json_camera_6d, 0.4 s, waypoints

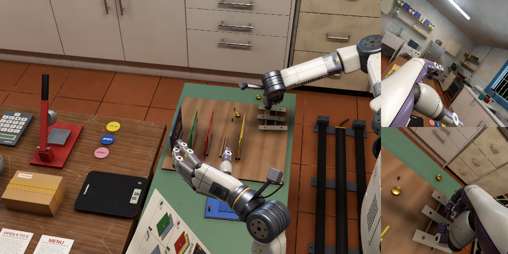R 283 -61 1797, 5 76 65, 17 -65 75, 13, tips 17 27 106, 18 66 107, 6 44 73, -10 40 65, -22 39 59. L 30 50 1106, -19 -61 77, 94 12 32, 96, tips 15 12 123, 21 -106 124, 4 -106 125, -13 -107 122, -28 -104 102. Base. Camera 1304, -4 -71 -71
{"right": {"position": [0.283, -0.061, 1.797], "rotation": [-0.985, -0.072, 0.156, 0.165, -0.646, 0.745], "gripper": 0.013, "thumb": [0.017, 0.027, 0.106], "index": [0.018, 0.066, 0.107], "middle": [0.006, 0.044, 0.073], "ring": [-0.010, 0.040, 0.065], "little": [-0.022, 0.039, 0.059]}, "left": {"position": [0.030, 0.050, 1.106], "rotation": [0.285, -0.784, -0.551, 0.941, 0.118, 0.319], "gripper": 0.096, "thumb": [0.015, 0.012, 0.123], "index": [0.021, -0.106, 0.124], "middle": [0.004, -0.106, 0.125], "ring": [-0.013, -0.107, 0.122], "little": [-0.028, -0.104, 0.102]}, "base": [0.000, 0.000, 0.000]}

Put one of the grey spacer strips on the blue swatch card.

{"right": {"position": [0.290, -0.065, 1.814], "rotation": [-0.978, -0.114, 0.176, 0.205, -0.701, 0.683], "gripper": 0.016, "thumb": [0.017, 0.025, 0.107], "index": [0.018, 0.068, 0.108], "middle": [0.006, 0.043, 0.075], "ring": [-0.010, 0.040, 0.066], "little": [-0.021, 0.039, 0.060]}, "left": {"position": [0.029, 0.050, 1.106], "rotation": [0.285, -0.784, -0.551, 0.941, 0.117, 0.319], "gripper": 0.096, "thumb": [0.015, 0.012, 0.123], "index": [0.021, -0.106, 0.124], "middle": [0.004, -0.106, 0.125], "ring": [-0.013, -0.107, 0.122], "little": [-0.028, -0.104, 0.102]}, "base": [0.000, 0.000, 0.000]}
